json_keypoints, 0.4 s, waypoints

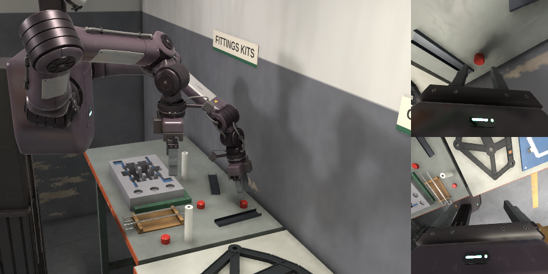R 360 -259 1158, 0 0 -100, 0 -100 0, 110. L 637 111 860, 23 -12 -97, 47 88 1, 51. Base. Camera 306 -1290 1630, 12 92 -37, 99 -12 3
{"right": {"points": [360.8, -259.6, 1277.9, 360.5, -194.5, 1158.0, 360.5, -324.5, 1157.8]}, "left": {"points": [609.1, 124.8, 975.5, 653.9, 142.0, 859.9, 620.2, 79.1, 859.5]}, "base": [0.0, 0.0, 0.000]}

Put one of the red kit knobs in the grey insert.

{"right": {"points": [360.8, -259.4, 1277.9, 360.7, -194.4, 1158.0, 360.6, -324.4, 1157.9]}, "left": {"points": [610.6, 123.9, 955.1, 655.1, 139.8, 839.2, 620.9, 77.2, 839.4]}, "base": [-0.1, 0.0, 0.000]}
